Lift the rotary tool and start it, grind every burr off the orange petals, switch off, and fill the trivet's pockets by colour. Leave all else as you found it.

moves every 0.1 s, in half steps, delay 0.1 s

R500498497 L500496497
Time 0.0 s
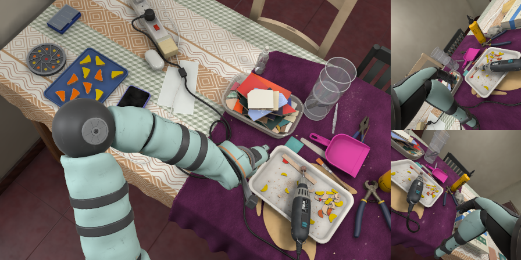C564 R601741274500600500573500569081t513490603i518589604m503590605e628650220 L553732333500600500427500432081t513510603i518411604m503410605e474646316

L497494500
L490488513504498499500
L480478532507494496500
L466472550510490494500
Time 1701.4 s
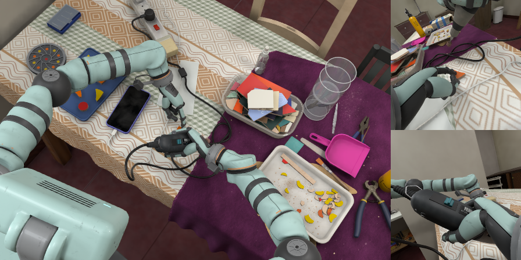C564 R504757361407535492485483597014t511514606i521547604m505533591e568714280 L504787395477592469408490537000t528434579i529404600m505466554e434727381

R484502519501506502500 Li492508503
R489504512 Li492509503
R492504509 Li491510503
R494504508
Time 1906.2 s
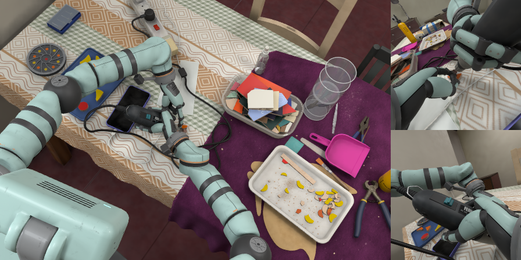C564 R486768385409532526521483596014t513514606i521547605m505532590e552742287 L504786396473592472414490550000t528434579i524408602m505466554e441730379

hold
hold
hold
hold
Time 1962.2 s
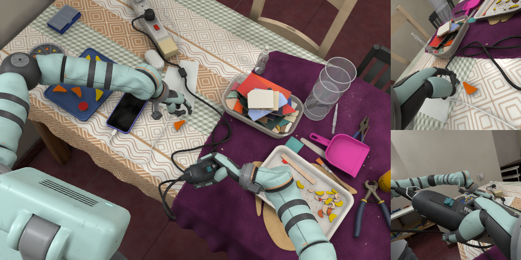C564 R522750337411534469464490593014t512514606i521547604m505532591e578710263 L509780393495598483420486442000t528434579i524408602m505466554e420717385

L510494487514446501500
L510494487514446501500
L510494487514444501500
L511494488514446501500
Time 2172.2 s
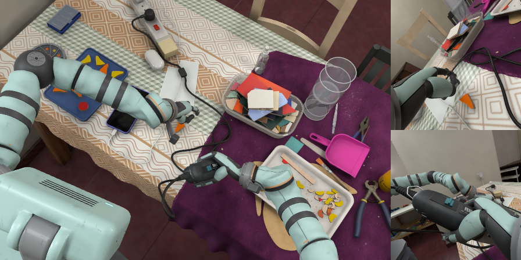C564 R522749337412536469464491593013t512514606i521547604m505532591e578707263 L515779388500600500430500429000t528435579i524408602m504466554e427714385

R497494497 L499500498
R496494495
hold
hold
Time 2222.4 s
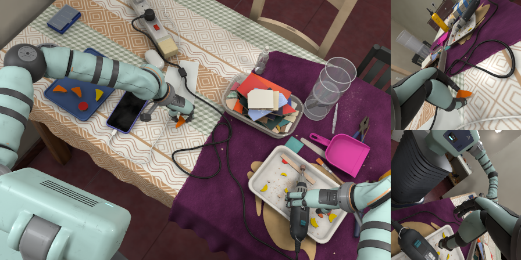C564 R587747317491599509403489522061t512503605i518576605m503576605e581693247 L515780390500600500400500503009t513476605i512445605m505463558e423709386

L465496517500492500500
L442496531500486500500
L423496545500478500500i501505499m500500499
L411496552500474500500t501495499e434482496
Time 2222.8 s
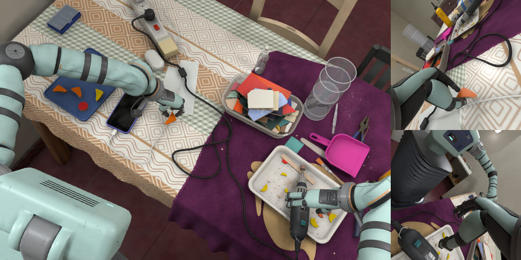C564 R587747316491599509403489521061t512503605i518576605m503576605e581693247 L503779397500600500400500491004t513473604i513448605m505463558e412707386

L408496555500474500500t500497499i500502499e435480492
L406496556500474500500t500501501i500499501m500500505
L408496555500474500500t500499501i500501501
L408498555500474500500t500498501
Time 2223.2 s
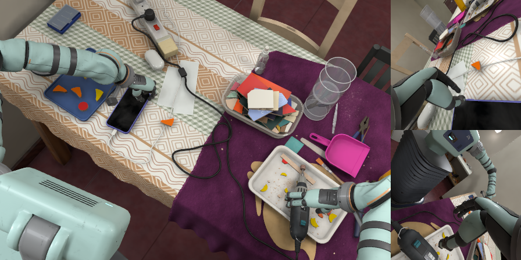C564 R587747317491599509403489522061t512503605i518576605m503576605e581693247 L485779408500600500403500474003t513471604i513449605m505463559e401704384

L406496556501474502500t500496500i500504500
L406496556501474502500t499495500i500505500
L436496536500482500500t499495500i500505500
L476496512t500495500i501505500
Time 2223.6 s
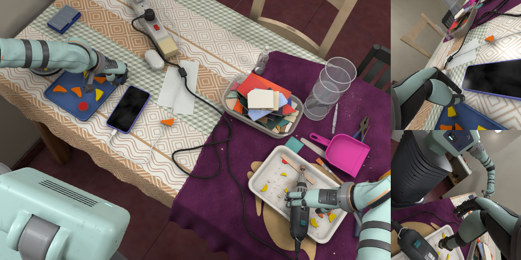C564 R587747317491599509403489522061t512503605i518576605m503576605e581693247 L465779420501600500410501455000t512466605i514454606m505463562e386701379

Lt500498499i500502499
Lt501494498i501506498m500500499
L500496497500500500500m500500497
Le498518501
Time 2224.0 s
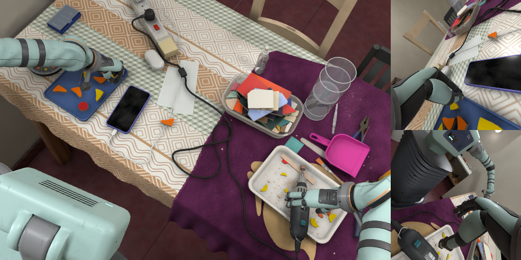C564 R587747317491599509403489522061t512503605i518576605m503576605e581693247 L465779421500600500411500455000t512465604i514455605m505463561e386701379

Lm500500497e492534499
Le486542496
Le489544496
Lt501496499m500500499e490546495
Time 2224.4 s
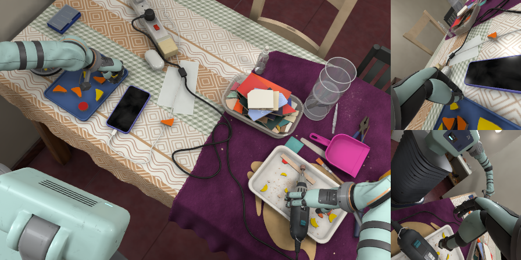C564 R587747317491599509403489522061t512503605i518576605m503576605e581693247 L464779421500600500411500455000t513464604i514456605m505463558e383708378

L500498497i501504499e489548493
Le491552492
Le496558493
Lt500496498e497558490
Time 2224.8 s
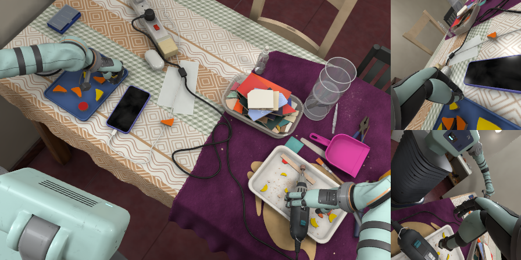C564 R587747317491599509403489522061t512503605i518576605m503576605e581694247 L464779421500600499411500455000t513464605i514455606m505463557e381716377

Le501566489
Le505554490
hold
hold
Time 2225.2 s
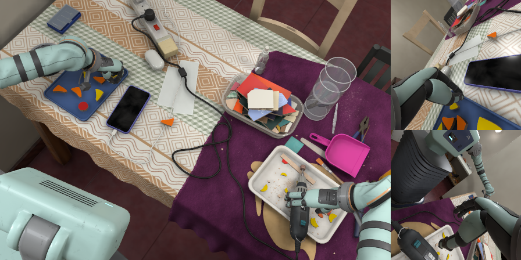C564 R587747317491599509403489522061t512503605i518576605m503576605e581693247 L464779421500600500411500455000t512464604i514456606m505463557e380728374

Lt500497499
hold
Li500503499
L509496492503492500500t500501500i500499500m500500501
L520496483503484500500t500509500i499492500m500500503
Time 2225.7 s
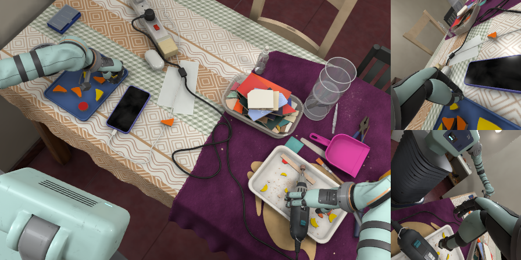C564 R587747317491599509403489522061t512503605i518576605m503576605e581693247 L465779421500600500411500454000t512465604i514456606m505463557e380728374

L537496469504470505500t500514500i499487500m500500505
L554498459505456506500t500513500i499487500
L565496453507448505500i499492500m500500502
L568496450508446506500
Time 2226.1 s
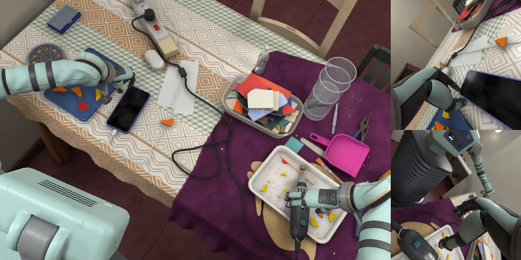C564 R587747317491599509403489522061t512503605i518576605m503576605e581693247 L474779414497600503426499433012t512478604i513443606m505463562e385731376

L568494450510444505500
L568494450510444505500
L568496450508444506500
L568496450508444506500
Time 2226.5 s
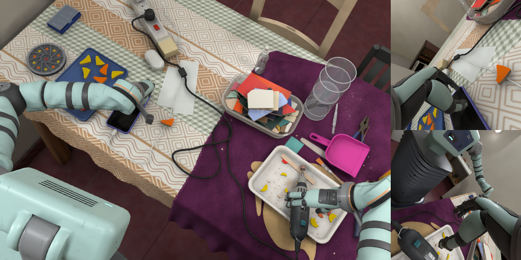C564 R587747317491599509403489521061t512503605i518576605m503576605e581693247 L489779403491599506460502409015t512480604i513442606m505463562e405740379

L565494453508446506500t500499500
L562494455508450506500
L547496466507462505500
L527496477507474502500e562518468
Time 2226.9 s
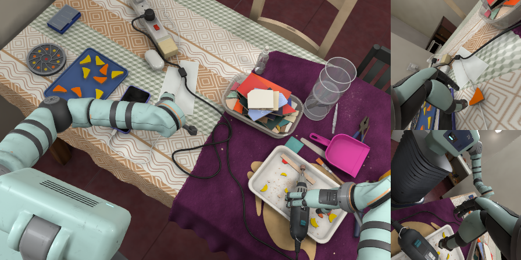C564 R587747316491599509403489521061t512503605i518576605m503576605e581693247 L504778393483598507499507400014t512479604i513442606m505463562e437748372

L511496488
L499496496500496500500
hold
hold
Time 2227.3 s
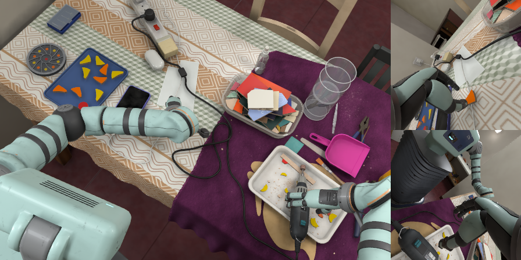C564 R587747316491599509403489521061t512503605i518576605m503576605e581693247 L506778391482598507505508400014t512479604i513442606m505463562e441749369

hold
hold
L495498497
L493498498
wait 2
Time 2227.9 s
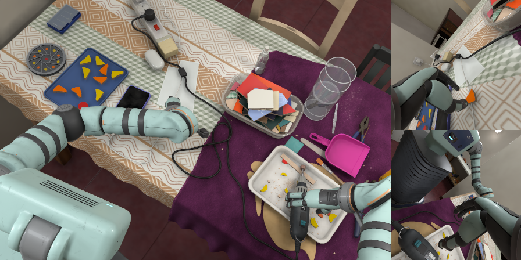C564 R587747316491599509403489522061t512503605i518576605m503576605e581693247 L506779392482598507505508400014t512479604i513442606m505463562e440750369

hold
L497506497
L497518497
L495524497499500498500
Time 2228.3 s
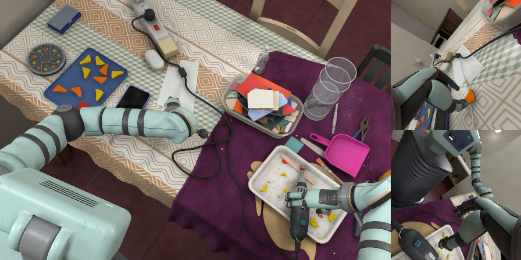C564 R587747316491599509403489522061t512503605i518576605m503576605e581693247 L506781391482598507505508400014t512479604i513442606m505463562e440750369

L495524497
L496518498
L496512498
hold
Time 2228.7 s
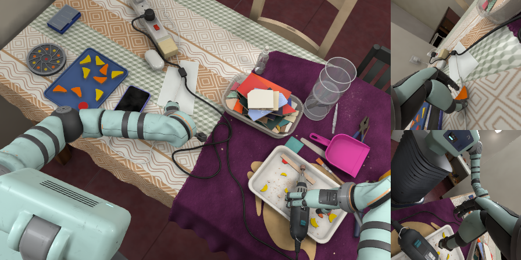C564 R587747316491599509403489521061t512503605i518576605m503576605e581693247 L505785391483598506505507400014t512479604i513442606m505463562e439751369

hold
hold
Lt500496500i500505500
hold
Lt500496500i500505500
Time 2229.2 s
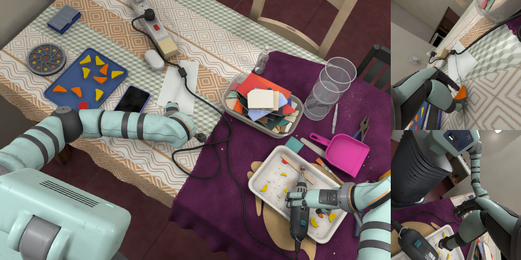C564 R587747316491599509403489522061t512503605i518576605m503576605e581693247 L505786391483598506505507400010t512476604i513445606m505463562e439751369

Lt500497500i500505500
Lt500497500i500506500
Lt501498500i501504499
Lt501497499i501504498m500500498
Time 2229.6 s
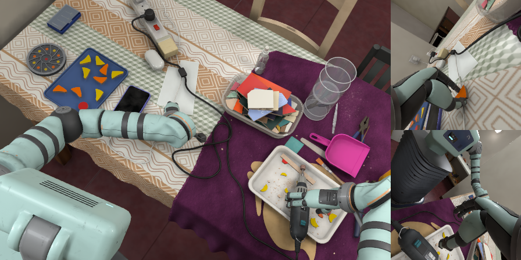C564 R587747316491599509403489522061t512503605i518576605m503576605e581693247 L505786391483598506505507400007t512475605i513447606m505463562e439751369

Lt500494499i501507498m500500497
hold
Lt500494499m500500497
hold
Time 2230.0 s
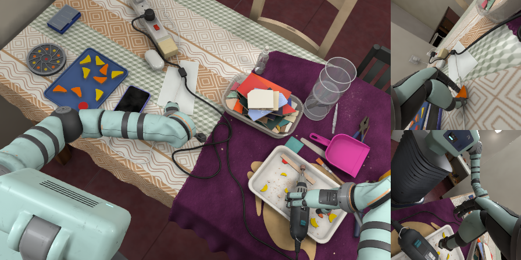C564 R587747316491599509403489522061t512503605i518576605m503576605e581693247 L505786391483598506505507400007t512475605i513449606m506463559e439751369

hold
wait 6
L497490500
L497482500499502496500
L496474498496506485500
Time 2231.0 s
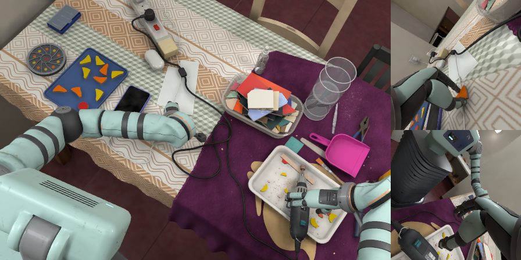C564 R587747316491599509403489521061t512503605i518576605m503576605e581693247 L505785391483598506505507400003t512473604i513452605m506463558e438751369

L494468500492510478500i500503499
L494468500490510479500
L494474500494508484500t500498501i500501501m500500505
L496486498497504490500
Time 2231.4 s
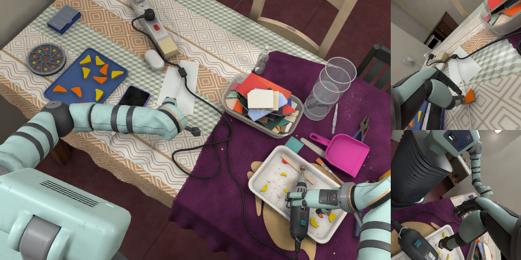C564 R587747316491599509403489522061t512503605i518576605m503576605e581693247 L505780391496600502500502400000t513470604i514455604m506463558e433749372

Lt500497501i500502501
Lt500495500i500503500
Lt500497500i500502500
Lt500494498i501506498m500500499
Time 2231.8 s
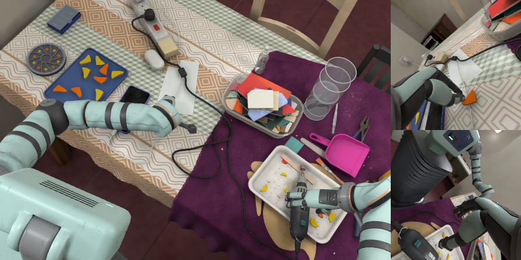C564 R587747316491599509403489522061t512503605i518576605m503576605e581693247 L505778391500600500498500400000t513467605i514456606m506463562e431749373

Lt500494498i501507498m500500497
hold
Lt500498499i500501500m500500499
Lt500506500i499492501m500500501
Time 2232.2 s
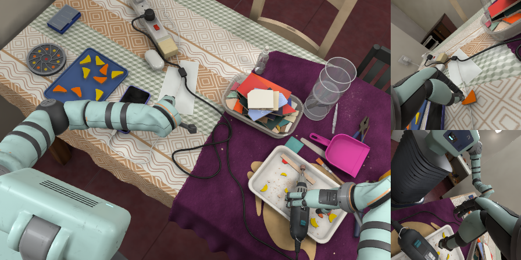C564 R587747316491599509403489522061t512503605i518576605m503576605e581693247 L505778391500600500498500400000t512467605i514458605m506463560e431749373

Lt501512500i499485501m500500502
Li498483501
Lt500508500i499489499
Li500496499
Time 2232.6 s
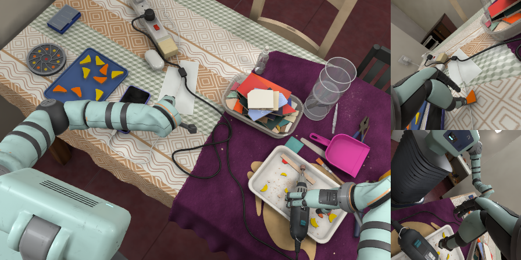C564 R587747316491599509403489522061t512503605i518576605m503576605e581693247 L505779391500600500498500400011t513477605i513444607m506463562e431749373

hold
hold
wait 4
L499504498504500505500
L500510497506502510500
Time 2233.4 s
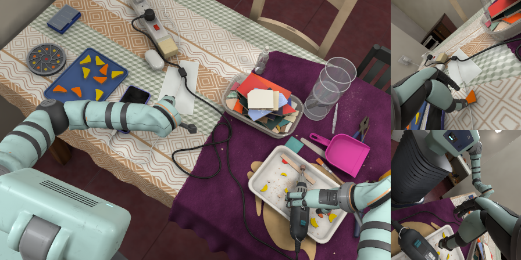C564 R587747316491599509403489522061t512503605i518576605m503576605e581693247 L505779391500600501498501400014t513479605i513443606m506463562e431749373

L503516495509502513500
L503522495510502515500
L500522494508500512500
L499518496504500507500
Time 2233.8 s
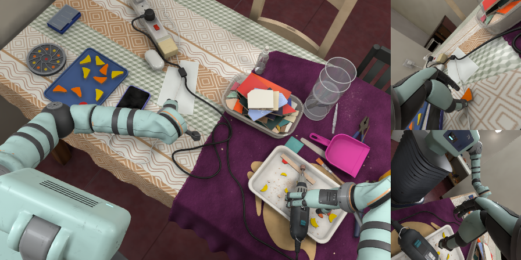C564 R587747316491599509403489522061t512503605i518576605m503576605e581693247 L506783391491599506496506400014t513479605i513443606m506463562e434750371

L499514498
L497510500
hold
hold
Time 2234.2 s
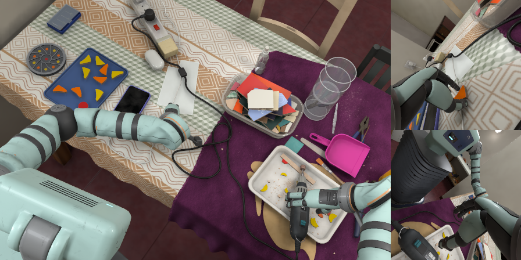C564 R587747316491599509403489521061t512503605i518576605m503576605e581693247 L506787391487599508496508400014t513479605i513443606m506463562e436751370

hold
hold
L499498498
hold
L499498498
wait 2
Lt501494500i500506500
hold
Lt501494500i500506500
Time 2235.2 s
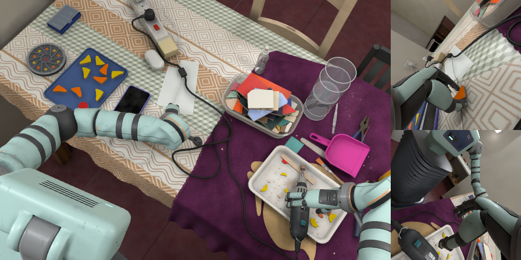C564 R587747316491599509403489522061t512503605i518576605m503576605e581693247 L506787391487599508496507400012t512478605i513444606m506463562e436751370

Lt500498499i500503499
Lt501494498i501506498m500501499
Lm500500497
Li501506499
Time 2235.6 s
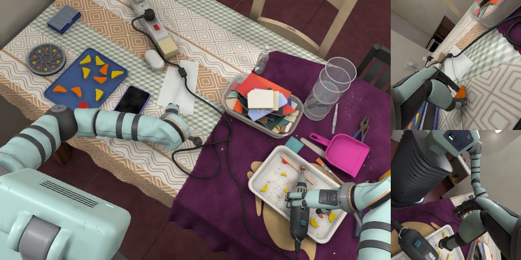C564 R587747316491599509403489522061t512503605i518576605m503576605e581693247 L506787391487599508496507400008t512476605i513448606m506463562e436751370

Lm500500497
Lm500500497
hold
hold
hold
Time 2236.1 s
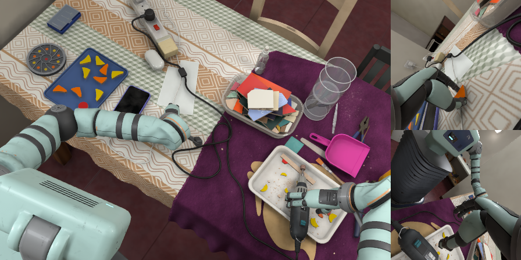C564 R587747316491599509403489522061t512503605i518576605m503576605e581693247 L506787391487599508496508400007t512475604i513448606m506463557e436751370

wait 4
L497492500
L497486500500502497500
L496474498495504491500
L494466500490506485500
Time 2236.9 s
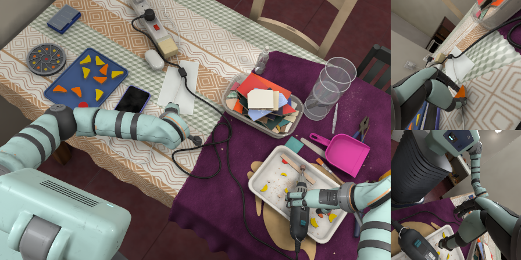C564 R587747316491599509403489521061t512503605i518576605m503576605e581693247 L506785391489599508495507400007t513475604i513448606m506463557e435751370

L494468500489508483500
L496476501491506487500
L497486500494504492500
hold
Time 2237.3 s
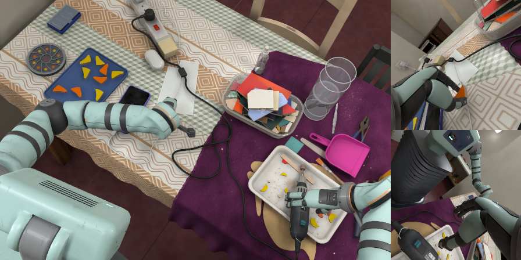C564 R587747316491599509403489522061t512503605i518576605m503576605e581693247 L506780391500600501491501400007t513475604i513448606m506463557e430749373

L499496498500500500500
hold
L496496501
L482496507
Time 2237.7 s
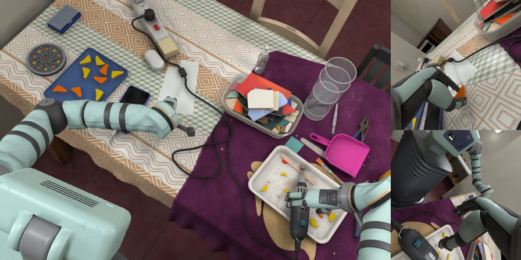C564 R587747316491599509403489522061t512503605i518576605m503576605e581693247 L506780391500600500490500400007t513475604i513448606m506463557e430749373

L465494514500504500500
L440494528500506500500e436486517
L417494541500508500500e412478517
L407494548500510500500e400476512
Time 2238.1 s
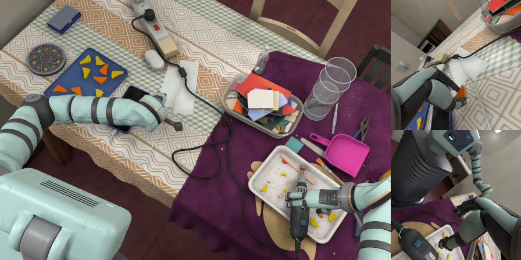C564 R587747316491599509403489521061t512503605i518576605m503576605e581693247 L496779396500600500487500401007t513475604i513448606m506463557e421748375

L402492549500510500500
L401492547500510500500t500495499
L402492549500510500500
L402494549500510500500
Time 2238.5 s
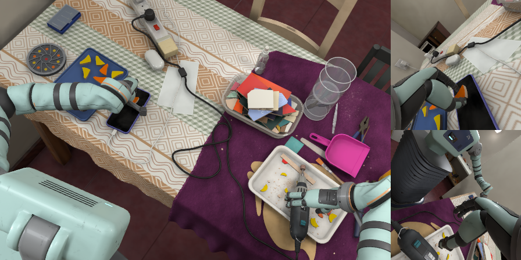C564 R587747317491599509403489522061t512503605i518576605m503576605e581693247 L475778406501600500479500402007t512475604i513448606m506463557e398741377

L402494549500510500500i501506498
L402496549500510500500
L402498549500508500500
L402500549501508502500
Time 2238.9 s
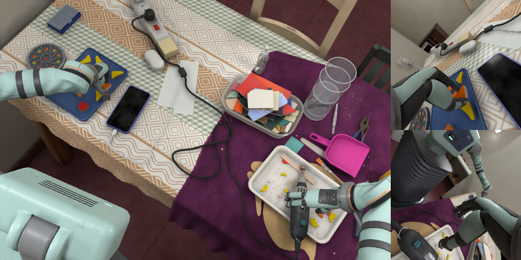C564 R587747317491599509403489522061t512503605i518576605m503576605e581693247 L454778418501600500472500404007t512476605i513448606m506463557e377731372

L402500549501508502500
L402500549500508500500
L404500547500510500500
L405500546500508500500
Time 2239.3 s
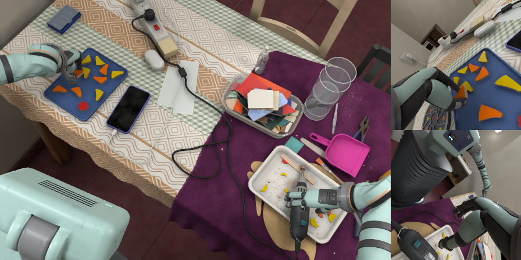C564 R587747317491599509403489522061t512503605i518576605m503576605e581693248 L430779431500600500464500407007t512476605i513448606m506463557e364716365

L410500542500508500500
L432498531
L456498519501504502500
L481496508
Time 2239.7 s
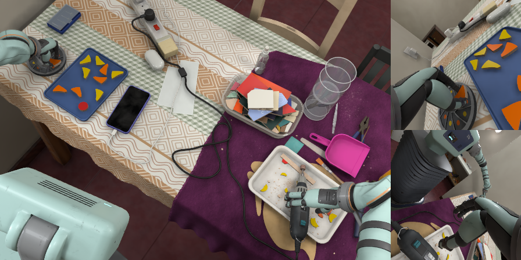C564 R587747317491599509403489522061t512503605i518576605m503576605e581693248 L416779438500600500461500408007t512476605i513448606m506463557e361711363

L496496501
hold
hold
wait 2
L500494494
